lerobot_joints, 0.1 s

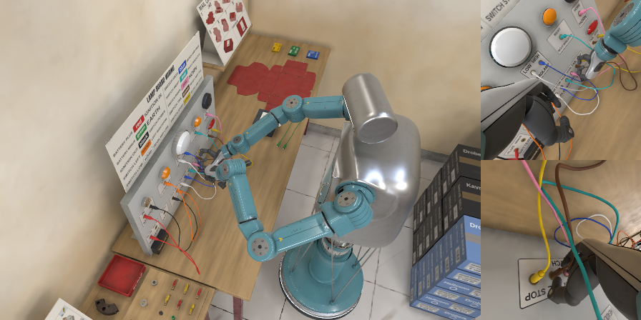R joints 75 10 -105 54 6 -16 -41, 713 -40 102, 100 1 -6, -5 71 -71, 14, tips 17 27 106, 17 68 108, 6 43 77. L joints 60 30 -50 101 41 -82 33, 553 129 194, 1 0 -100, -95 31 -1, 12, tips 18 -28 107, 17 -66 108, 6 -43 74. Torso joints 353. Base. Camera 200 877 1329, 20 -61 -77, -95 -32 0
{"right_j1.pos": 75.4, "right_j2.pos": 10.4, "right_j3.pos": -104.7, "right_j4.pos": 53.5, "right_j5.pos": 6.5, "right_j6.pos": -15.8, "right_j7.pos": -41.0, "right_grip.pos": 14, "right_thumb_x.pos": 17.5, "right_thumb_y.pos": 27.1, "right_thumb_z.pos": 106.3, "right_index_x.pos": 17.2, "right_index_y.pos": 67.9, "right_index_z.pos": 107.5, "right_middle_x.pos": 6.2, "right_middle_y.pos": 43.2, "right_middle_z.pos": 76.9, "left_j1.pos": 60.1, "left_j2.pos": 30.5, "left_j3.pos": -50.3, "left_j4.pos": 101.5, "left_j5.pos": 40.9, "left_j6.pos": -82.0, "left_j7.pos": 33.3, "left_grip.pos": 13, "left_thumb_x.pos": 17.5, "left_thumb_y.pos": -27.6, "left_thumb_z.pos": 106.6, "left_index_x.pos": 17.4, "left_index_y.pos": -66.2, "left_index_z.pos": 107.6, "left_middle_x.pos": 6.5, "left_middle_y.pos": -43.3, "left_middle_z.pos": 74.1, "t1.pos": 353.5, "forward.pos": 0.0, "left.pos": 0.0, "turn_left.pos": 0.0}

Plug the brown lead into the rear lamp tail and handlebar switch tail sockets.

{"right_j1.pos": 75.4, "right_j2.pos": 11.0, "right_j3.pos": -104.5, "right_j4.pos": 55.4, "right_j5.pos": 6.1, "right_j6.pos": -17.1, "right_j7.pos": -40.9, "right_grip.pos": 14, "right_thumb_x.pos": 17.6, "right_thumb_y.pos": 27.2, "right_thumb_z.pos": 106.2, "right_index_x.pos": 17.1, "right_index_y.pos": 68.0, "right_index_z.pos": 107.5, "right_middle_x.pos": 6.0, "right_middle_y.pos": 43.6, "right_middle_z.pos": 77.5, "left_j1.pos": 60.1, "left_j2.pos": 30.5, "left_j3.pos": -50.3, "left_j4.pos": 101.5, "left_j5.pos": 40.9, "left_j6.pos": -82.0, "left_j7.pos": 33.3, "left_grip.pos": 12, "left_thumb_x.pos": 17.6, "left_thumb_y.pos": -27.4, "left_thumb_z.pos": 106.5, "left_index_x.pos": 17.4, "left_index_y.pos": -66.6, "left_index_z.pos": 107.1, "left_middle_x.pos": 6.5, "left_middle_y.pos": -44.0, "left_middle_z.pos": 74.4, "t1.pos": 353.4, "forward.pos": 0.0, "left.pos": 0.0, "turn_left.pos": 0.0}
